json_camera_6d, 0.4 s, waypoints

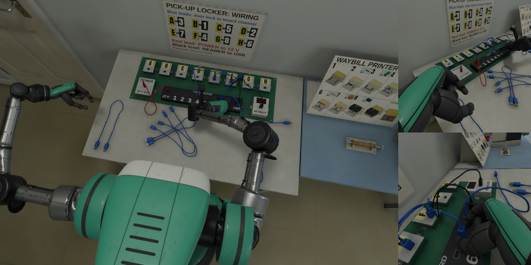R 108 -167 1118, 14 -44 89, 98 17 -7, 11, tips 15 28 124, 15 64 125, 6 44 74, -10 40 66, -22 39 59. L -456 -120 933, 53 53 66, -53 82 -22, 9, tips 15 -29 124, 15 -64 126, 7 -43 74, -10 -40 66, -21 -39 59. Base. Camera 1061, 0 -32 -95
{"right": {"position": [0.108, -0.167, 1.118], "rotation": [0.118, -0.884, -0.452, 0.983, 0.168, -0.072], "gripper": 0.011, "thumb": [0.015, 0.028, 0.124], "index": [0.015, 0.064, 0.125], "middle": [0.006, 0.044, 0.074], "ring": [-0.010, 0.040, 0.066], "little": [-0.022, 0.039, 0.059]}, "left": {"position": [-0.456, -0.120, 0.933], "rotation": [0.655, 0.237, -0.717, -0.534, 0.817, -0.217], "gripper": 0.009, "thumb": [0.015, -0.029, 0.124], "index": [0.015, -0.064, 0.126], "middle": [0.007, -0.043, 0.074], "ring": [-0.010, -0.040, 0.066], "little": [-0.021, -0.039, 0.059]}, "base": [0.000, 0.000, 0.000]}

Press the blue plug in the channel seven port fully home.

{"right": {"position": [0.109, -0.167, 1.121], "rotation": [0.121, -0.885, -0.450, 0.983, 0.168, -0.068], "gripper": 0.003, "thumb": [0.015, 0.034, 0.124], "index": [0.015, 0.061, 0.126], "middle": [0.006, 0.043, 0.073], "ring": [-0.010, 0.040, 0.066], "little": [-0.021, 0.039, 0.059]}, "left": {"position": [-0.456, -0.120, 0.933], "rotation": [0.655, 0.237, -0.717, -0.534, 0.817, -0.218], "gripper": 0.009, "thumb": [0.015, -0.029, 0.124], "index": [0.016, -0.064, 0.126], "middle": [0.007, -0.043, 0.074], "ring": [-0.010, -0.040, 0.066], "little": [-0.021, -0.039, 0.059]}, "base": [0.000, 0.000, 0.000]}
